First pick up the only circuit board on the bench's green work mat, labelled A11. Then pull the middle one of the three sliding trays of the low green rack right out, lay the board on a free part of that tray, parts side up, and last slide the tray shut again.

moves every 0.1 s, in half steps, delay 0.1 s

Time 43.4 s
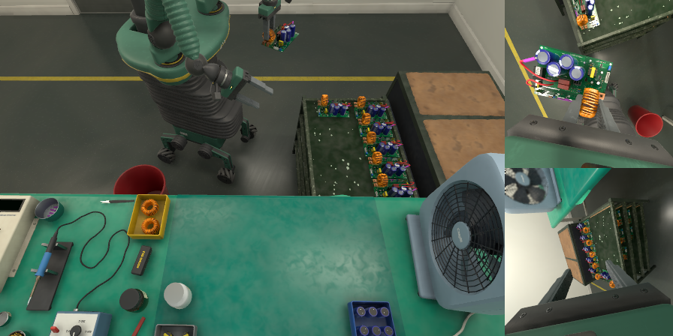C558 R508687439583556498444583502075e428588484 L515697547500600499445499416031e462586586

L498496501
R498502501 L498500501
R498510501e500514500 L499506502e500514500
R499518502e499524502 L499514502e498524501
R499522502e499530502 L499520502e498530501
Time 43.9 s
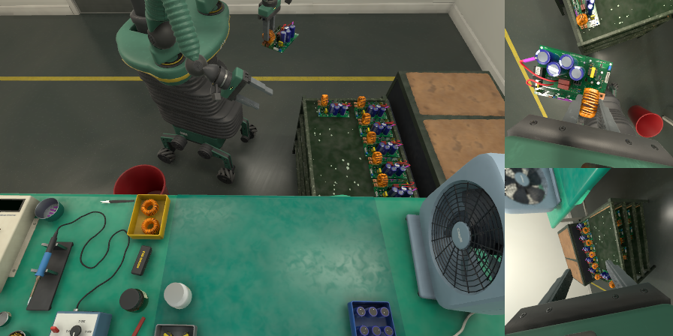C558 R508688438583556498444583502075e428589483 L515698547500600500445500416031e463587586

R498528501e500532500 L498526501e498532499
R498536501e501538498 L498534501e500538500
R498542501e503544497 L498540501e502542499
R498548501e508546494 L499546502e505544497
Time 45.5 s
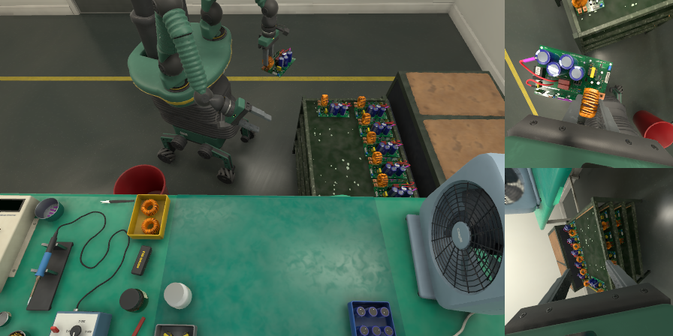C558 R508723439583556498444583502075e429623483 L515733547500600500445499416031e463621586

R498538501e501542498 L499536502e500542500
R498536501e500542500 L499534502e498542499
R498536501e499542502 L499534502e498542499
R499540502e502544499 L499536502e500542500
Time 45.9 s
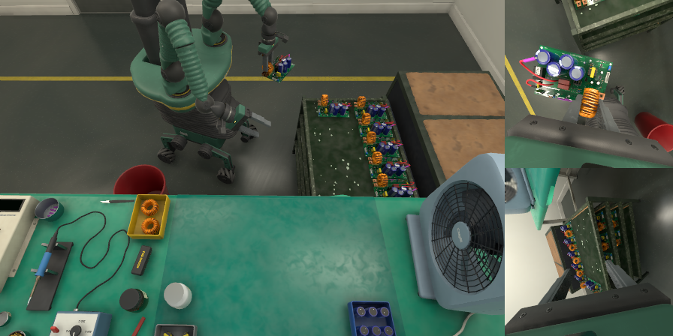C558 R508731438583556498444583502075e429632483 L515741547500600500445500416031e463629586

R499540502e502544499 L499538502e500542500
R499538502e500542500 L498536501e498542499
R498536501e499542502 L498534501e498542499
R498538501e500542500 L499536502e498542499
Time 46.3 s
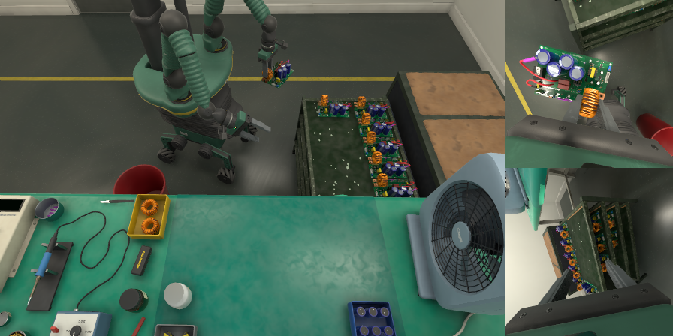C558 R508741439583556498444583502075e429641483 L515751547500600500445499416031e463638586

R499538502e500542500 L500536500e498542499
R499540502e501542498 L500536500e500542500
R498536499e500542500 L499534502e498542499
R498536499e500542500 L499534502e498542499
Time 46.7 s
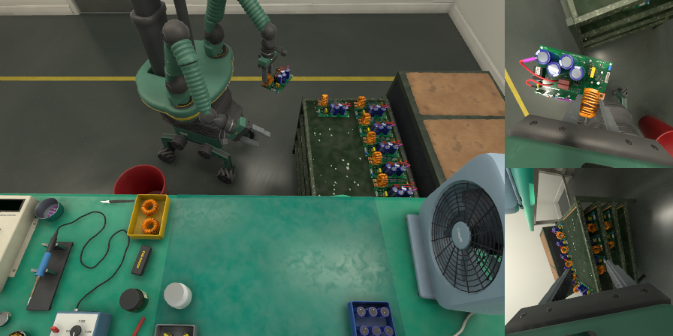C558 R508750439583556498444583502075e429650483 L515760547500600500445500416031e463647586

R499538502e500542500 L498536501e498542499
R499538502e500542500 L499536502e498542499
R498540501e502542499 L499538502e500542500
R498538501e502542501 L499534502e500540500
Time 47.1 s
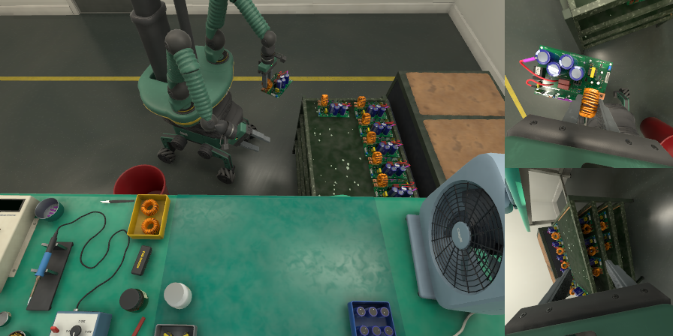C558 R508759439583556498444583502075e428659483 L515769547500600500445500416031e463656586

R498538501e500542500 L498534501e498540499
R499538502e500542500 L499536502e498542499
R499538502e500542500 L499538502e500542500
R500538500e502542501 L500536500e500542500
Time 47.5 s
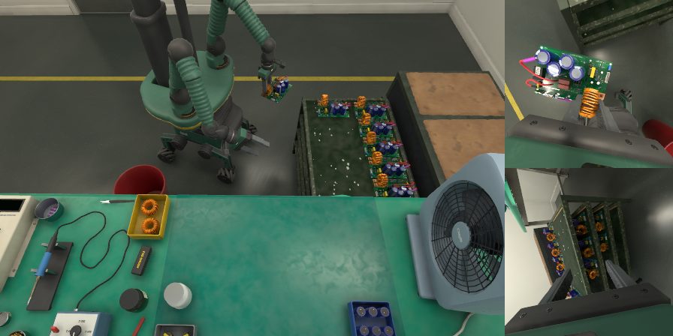C558 R508768439583556498444583502075e429668483 L515778547500600500445500416031e463665586

R498536499e500542500 L498534499e498542499
R498534501e498540501 L499532502e496542501
R499528502e494538507 L499526502e493540502
R499520502e494532507 L499518502e493534502
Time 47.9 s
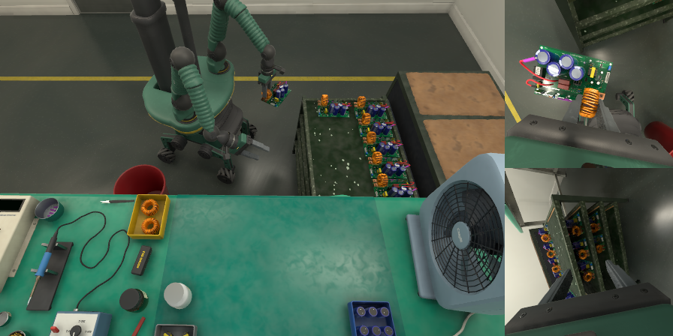C558 R508776438583556498444583502075e428677483 L515786547500600500445500416031e463674586

R498514501e497522503 L499510502e498522501
R498506501e501510498 L499504502e501510498
Re503504497 Le501504498
R500498500
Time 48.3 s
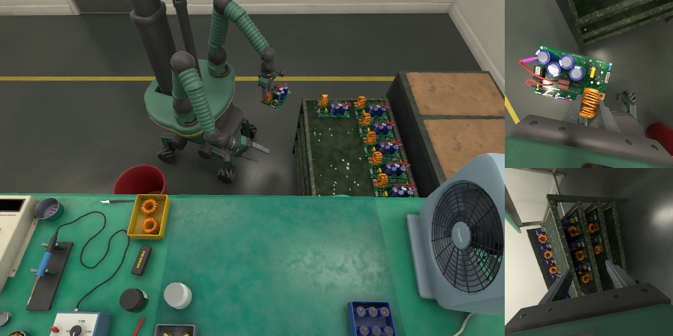C558 R508780439583556498444583502075e427682484 L515790547500600500445500416031e462679586

hold
hold
R503508505501500498500 L500496500501498498500
R509522511499500496500 L501496498501494498500
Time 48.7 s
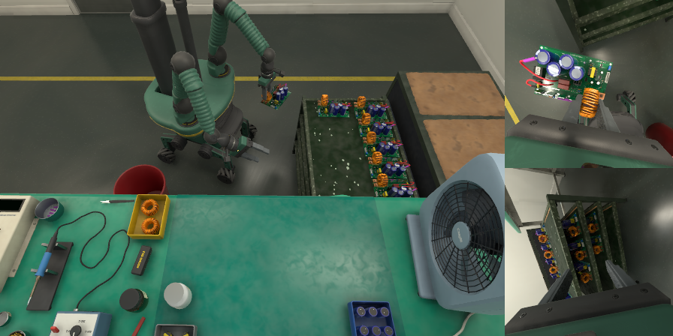C558 R508781439583556498444583502075e427682484 L515790547500600499445500416031e462679586

R518542518498500491500 L505496495501488498500
R525560522499500487500 L508494494501484498500
R532576528500500485500 L509494492500480500500
R535584531499500483500 L509494492500476500500
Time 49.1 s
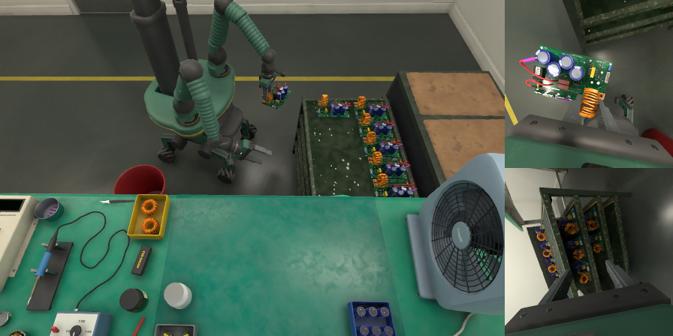C558 R513791442587550498450587502075e436686477 L516790546500600500454500411031e463680586

R535586531499500483500 L509496492501476498500
R535586531499500483500 L511496491499476498500
R536586533499500483500 L509494490499476498500
R536586533499500481500 L509494490501476498500
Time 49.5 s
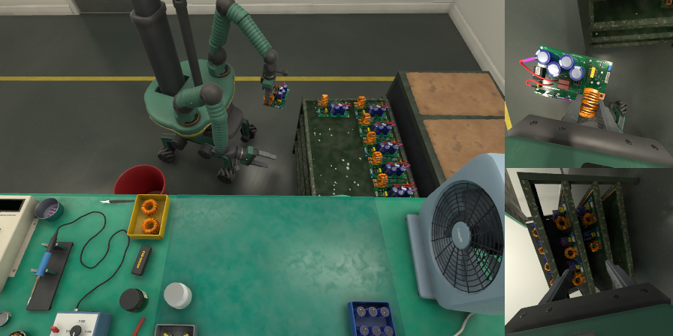C558 R520808448591541498459591501075e454703464 L518790544500600500468500405031e465680585

R536586533499500481500 L511496491502476499500
R536586533499500483497 L511496491501476498500
R536586533499500483500 L509494492501478498500
R538584534501500484500 L506494493501480498500
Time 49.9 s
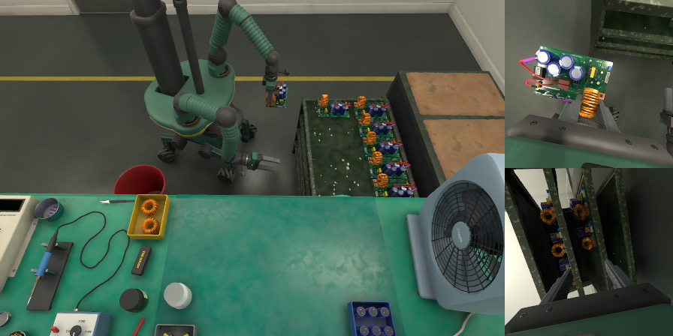C558 R529830455596527498473596500072e467730456 L520790541500600500488500401031e468681583

R543580533501500484500 L505496497500486500500
R548574530500500485500 L502494499500492500500
R557564525499500487500
R568554517501500490500
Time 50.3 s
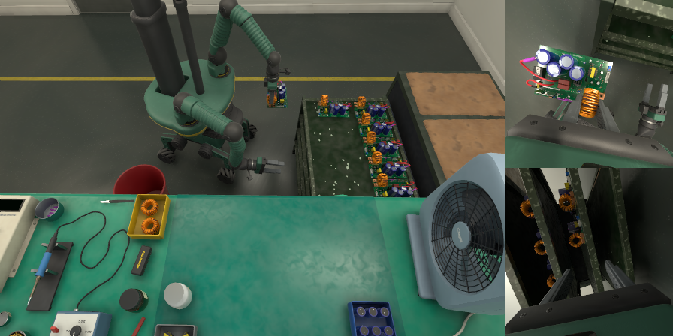C558 R538847462599516497484599500072e473756456 L522790540500600500497500400031e469682582

R576536511
R582518505501500498500e501534511
R581506500e497522503
R573502498e503518511
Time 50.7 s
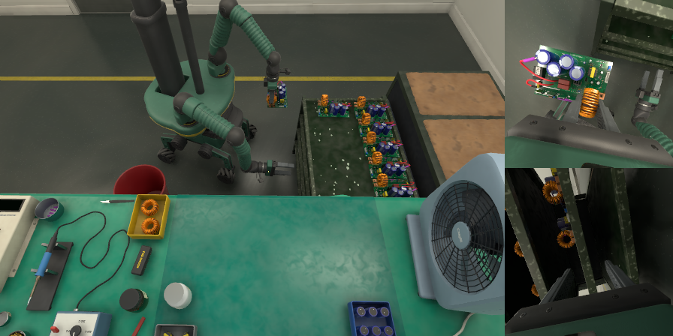C558 R552854464599512497488599500072e474769460 L522790540500600500497500400031e469682582

R561498499
R548494499
R534494499
R521494500
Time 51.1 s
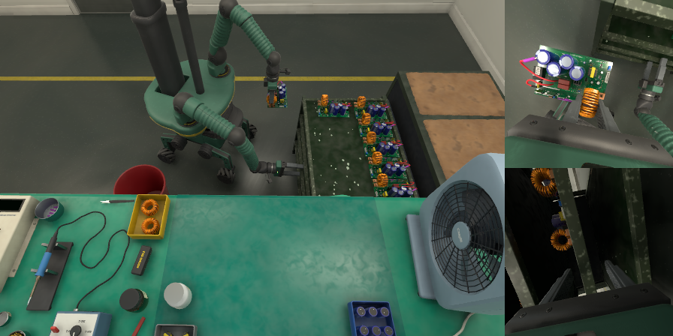C558 R566855463599512497488599500072e475773463 L522790540500600500497500400031e469681582

hold
hold
hold
hold
hold
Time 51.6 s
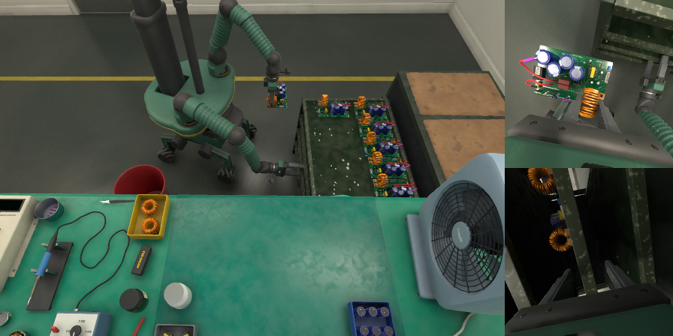C558 R568855463599512497488599501072e475773464 L522790540500600500497500400031e469681582

hold
R501496498
hold
R500496500
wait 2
R504496501500500500478
R511496499
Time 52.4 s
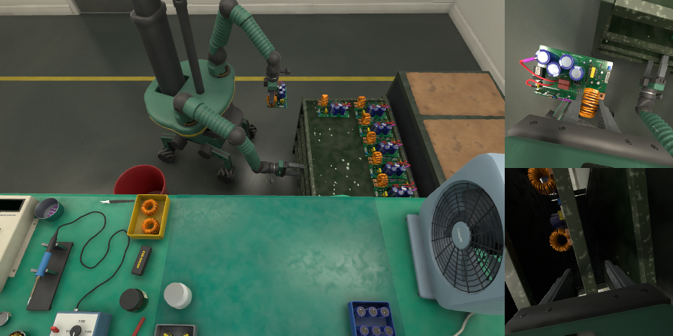C558 R568855463599512497488599501072e475773464 L522790540500600500497500400031e469681582

R513496499500500500460
R506496502500500500460
R500496500500500500462
hold
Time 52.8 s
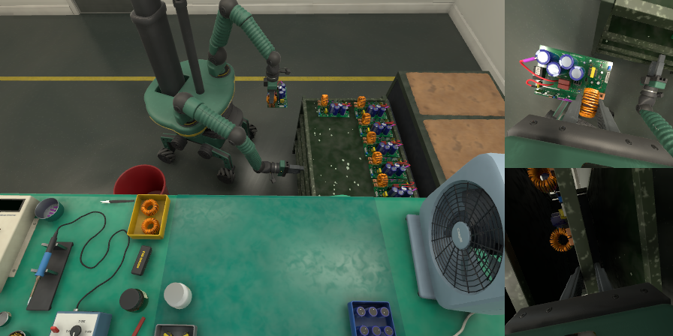C558 R570854463599511497489599500026e475773464 L521790540500600500497500400031e469681582

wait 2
R492504500
R481502501
R460504501
R430504503
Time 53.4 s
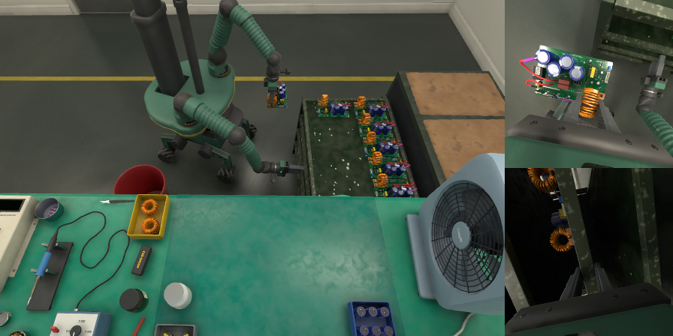C558 R570854463599511497489599500026e475773464 L522790540500600500497500400031e469681582

R406504502 L498494501
R393504503
R387504503
R385504502
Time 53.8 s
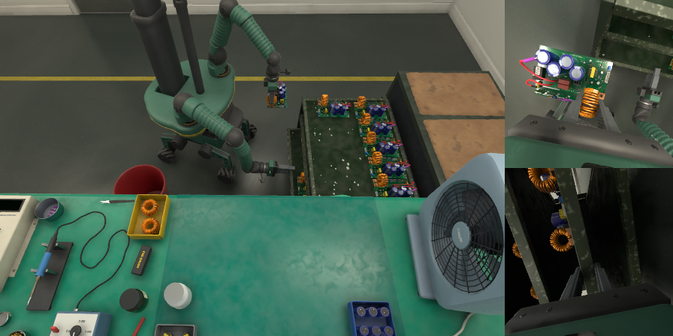C558 R555854463599511497489599500026e473770459 L522791540500600500497500400031e469681582

R385504502
R387504503
R384502504
R384502504
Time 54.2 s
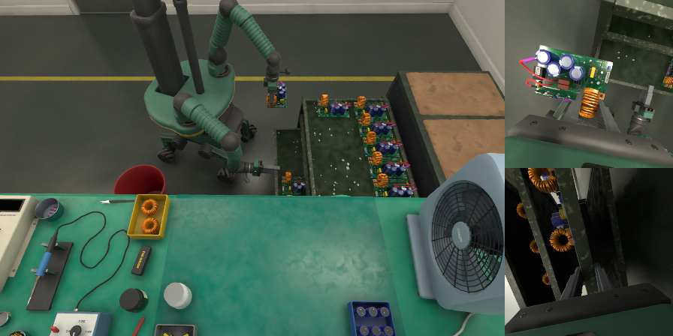C558 R530854464599511497489599500026e468770453 L521790540500600500497500400031e469681582

R384502504
R384502504
R391502504500500506500
R403502504
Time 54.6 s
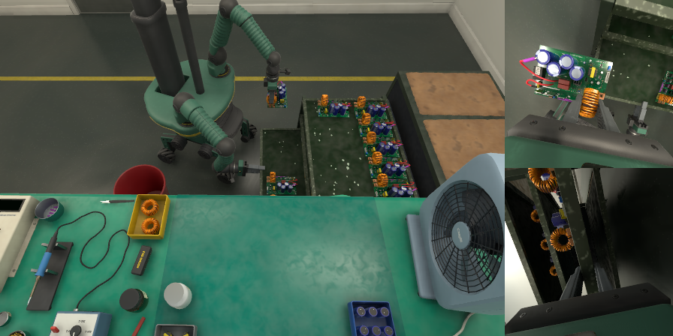C558 R509854464599510497490599500026e463774448 L521790540500600500497500400031e469681582

R424500503
R443500502501500504500
R460500503499500502500
R468500501
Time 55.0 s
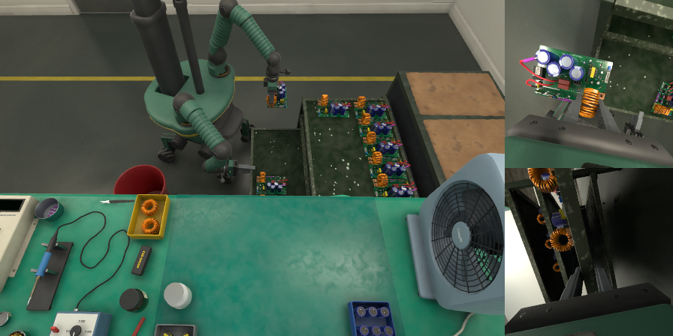C558 R496854464599510497490599500026e458778446 L521790540500600500497500400031e469681582

R477500502
hold
hold
L498500491
L496506478
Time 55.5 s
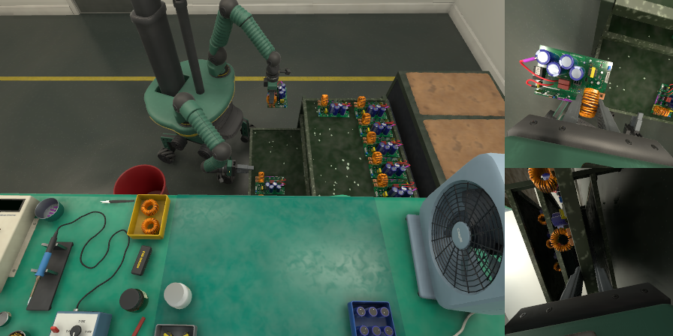C558 R495854464599510497490599500026e457779445 L521790540500600500497500400031e469681582

L492518456
L489530437
L487538421
L485542413
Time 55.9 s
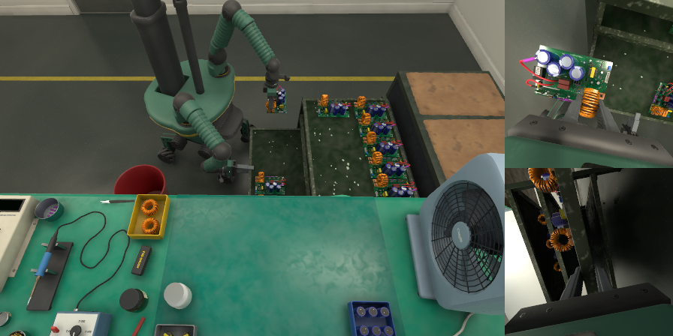C558 R495854464599510497490599500026e457779445 L520795531500600500497500400031e473684577

L484544410
L484544410
L484544410
L484544410
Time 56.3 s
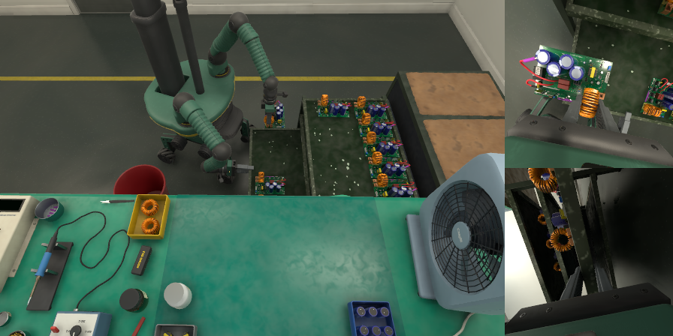C558 R495854464599510497490599500026e457779445 L518805515500600501497501400031e481692564

L485546413
L488550420
L490560435
L493570452e523564455
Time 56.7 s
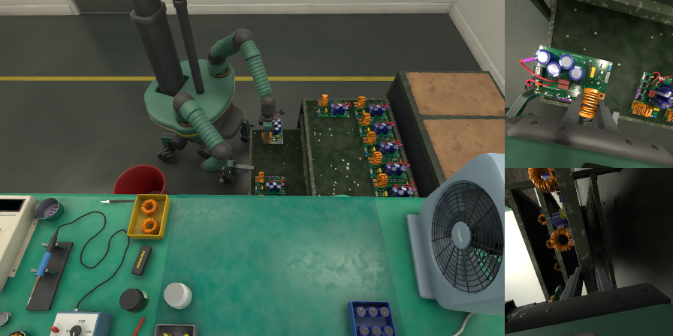C558 R495854464599510497490599500026e457778445 L514818494500600501497501400031e485704550

L496576472501502498500e526562468
L499576489e520556473
L500568500
L501554504
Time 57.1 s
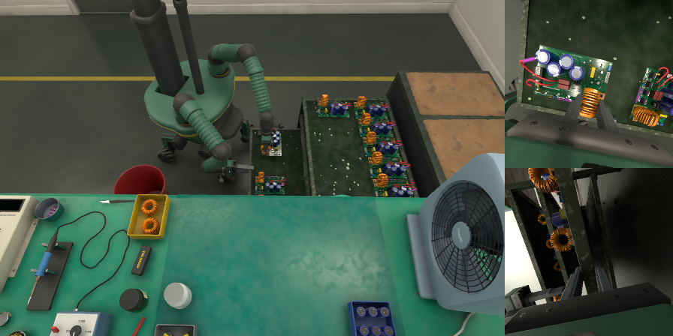C558 R495854464599510497490599500026e457779445 L513835486500600501496501400031e489717542

L501536504
L501520502
L500508500
L500502500
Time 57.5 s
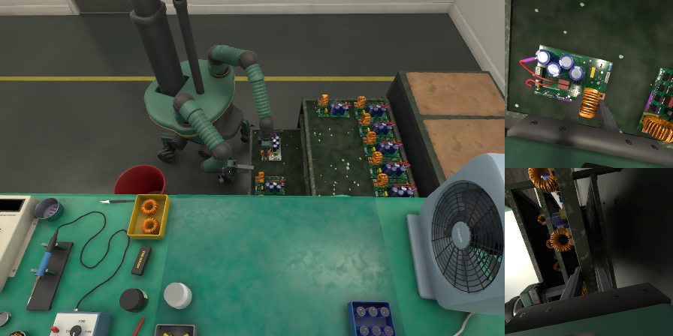C558 R495854464599510497490599500026e457779445 L513845487500600500496500400031e491723539

hold
hold
L499500502500500500525
L499498502
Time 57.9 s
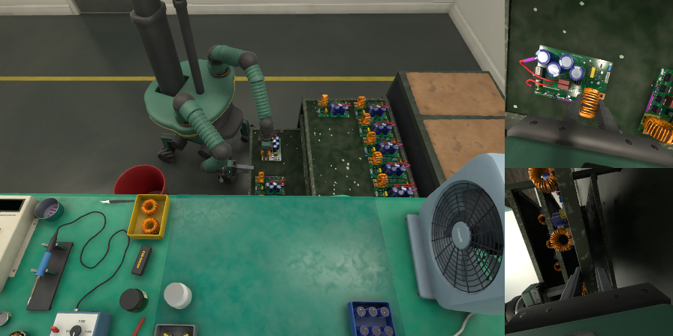C558 R495854464599510497490600500026e457779445 L513845487500600500496500400031e491723539

L499498504
hold
hold
L499496502
L499488502
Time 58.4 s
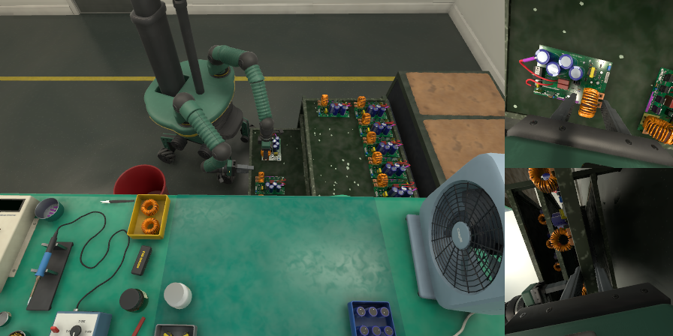C558 R495854464599510497490600500026e457779445 L513845486500600500496500400056e491723539

L499474502
L498450501
R485500502 L498430501e495458526
R495500503e490496491 L495414503
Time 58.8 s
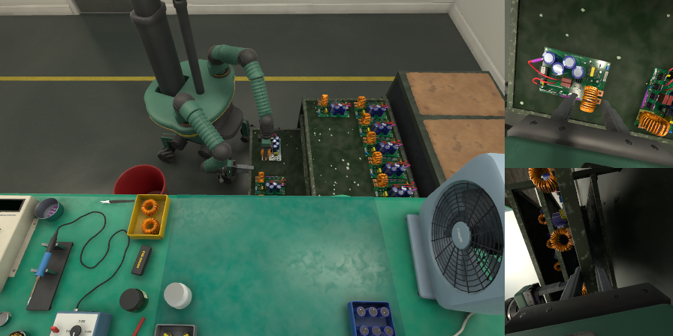C558 R495854464600510497490600500026e457779445 L513838487500600500496500400056e490720541

R512500501e481488480 L489410509
R546500501e475476472 L474414518
R584500499e478472475 L462426524
R609498498e502470492 L456438529
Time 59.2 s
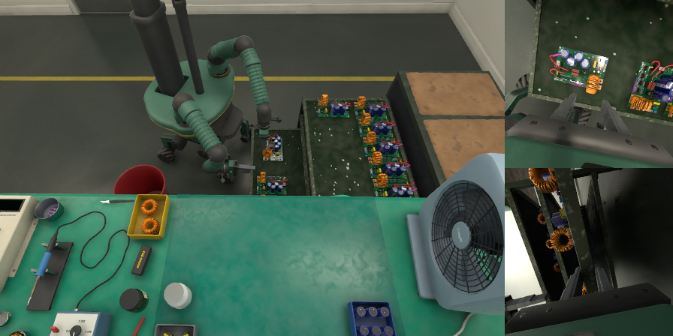C558 R500854464600509497491600500026e453777442 L509820489500600500496500400056e486708547

R617498498 L456452529
R619498499 L467466522
R621498499 L480478513
R621496499 L491490508
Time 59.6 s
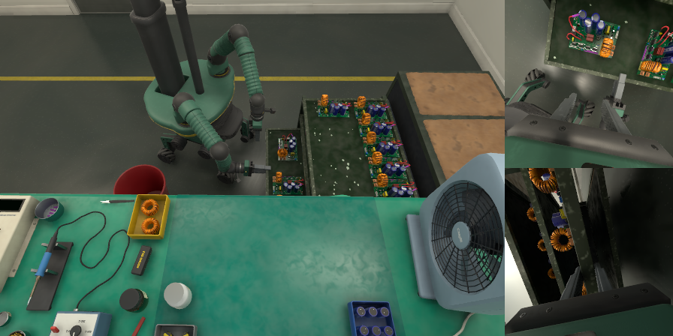C558 R523854464599510497490600500026e456773442 L501811494500600500496500400056e480698554

R619496499 L497496503
R619496499
R620496497
R620496497
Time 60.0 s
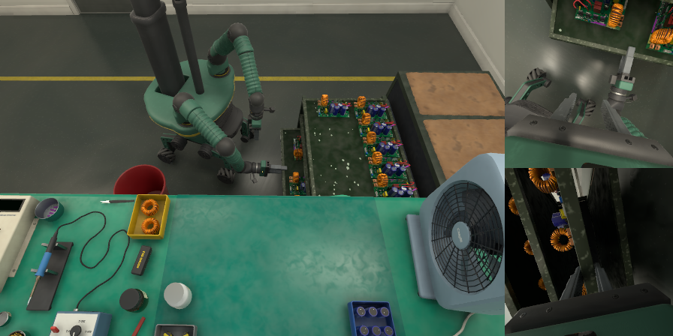C558 R546854463600509497491600500026e462773448 L500811495500600500496500400056e479697555

R615494498
R592494497
R567494498
R542494499
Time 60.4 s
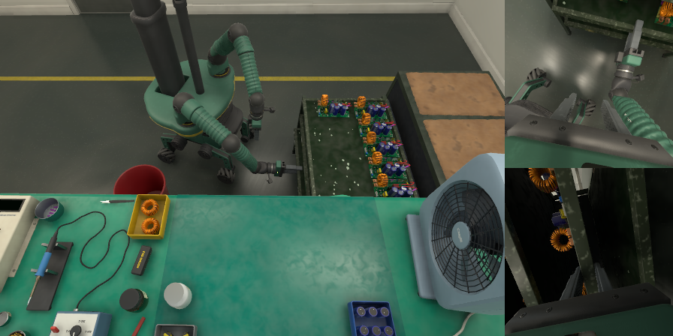C558 R565854463600509498491600500026e468776455 L501811495500600500496500400056e479697554

R529494500
R519494499
R517494499
hold
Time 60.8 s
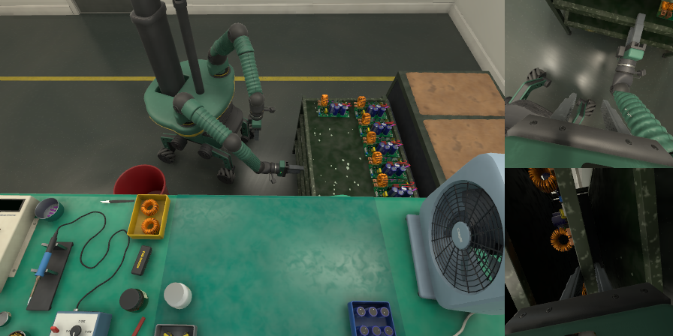C558 R570854463600509498491600500026e469777457 L501811494500600501496501400056e479697554

hold
R513494499499500504536
R509494498
R504496501
R496498501
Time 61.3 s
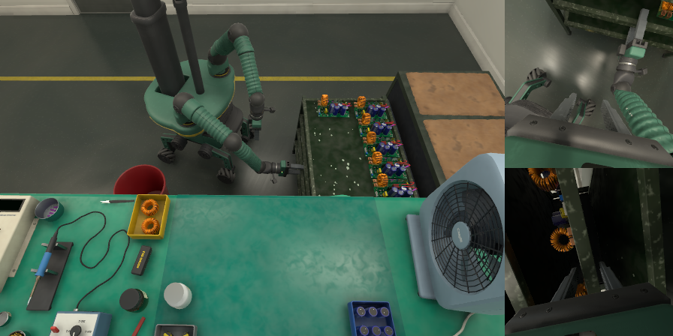C558 R572854463599510498490599500053e470777458 L501811495500600501496500400056e479697554

R494498500
R494498500
R487496501
R479494502
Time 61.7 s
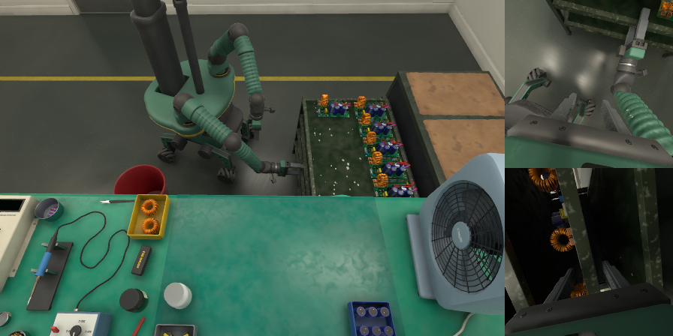C558 R571854463599511498489599500062e470776457 L501811495500600501496501400056e479697554

R460494501
R441496502
R424494503
R416492503
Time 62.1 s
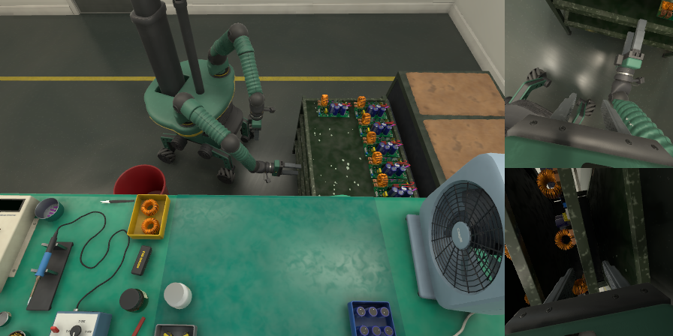C558 R560854463599512497488599500062e468773454 L501811494500600501496501400056e479697554

R420494502501500498500
R431494501
R451494503e489498488
R470496502e497500497
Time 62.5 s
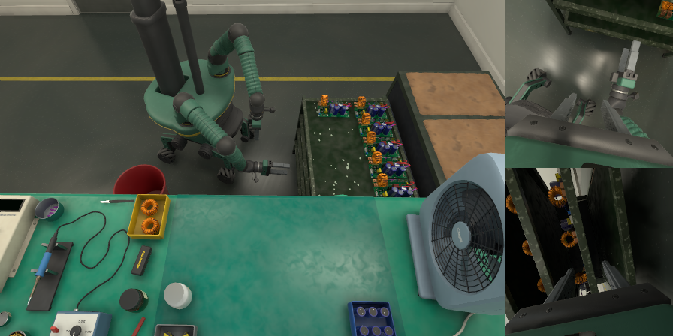C558 R546853463599511497489599500062e463771448 L501811495500600501496501400056e479697554

R487496502
hold
hold
hold
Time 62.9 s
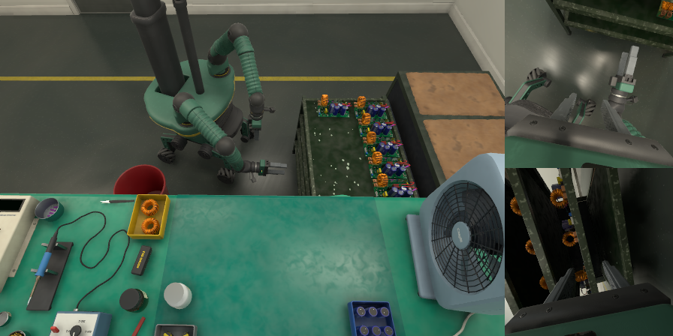C558 R542853463599511497489599500062e462770447 L501811495500600501496501400056e479697554

hold
hold
hold
hold
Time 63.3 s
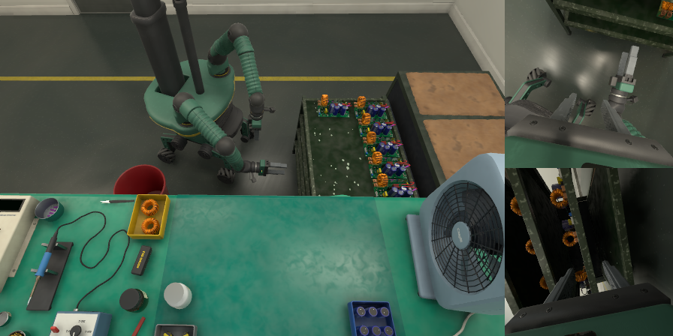C558 R542853463599511497489599500062e462770447 L501811495500600501496501400056e479697554

hold
hold
hold
hold
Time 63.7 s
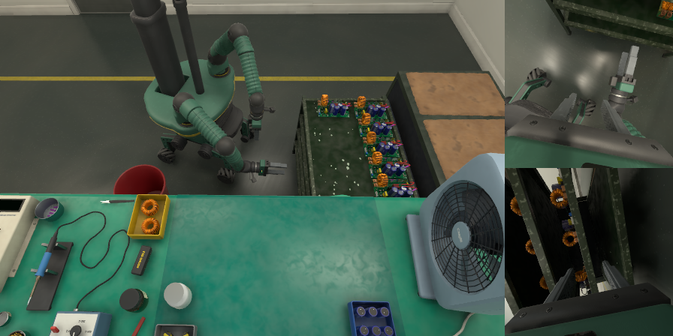C558 R542853463599511497489599500062e462770447 L501811495500600501496501400056e479697554

done
